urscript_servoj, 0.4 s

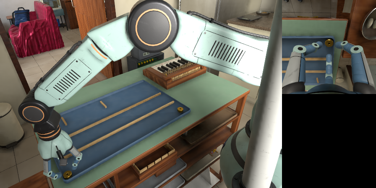R joints -56 57 68 -6 52 0, 339 532 874, 0 0 -100, 50 87 0, 39, tips 0 -28 147, 24 14 146, -24 14 147. Torso joints 305. Base. Camera -159 542 1415, 70 -46 -55, -57 -82 -5
servoj([-0.9832, 0.9898, 1.1870, -0.1078, 0.9130, -0.0056])
rq_move(184)
set_thumb([0.000, -0.028, 0.147])
set_index([0.024, 0.014, 0.146])
set_middle([-0.024, 0.014, 0.147])
set_torso([0.305])
set_base([0.000, 0.000, 0.0000])

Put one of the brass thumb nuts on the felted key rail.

servoj([-0.9805, 1.0102, 1.1837, -0.1089, 0.8954, -0.0057])
set_thumb([0.000, -0.029, 0.147])
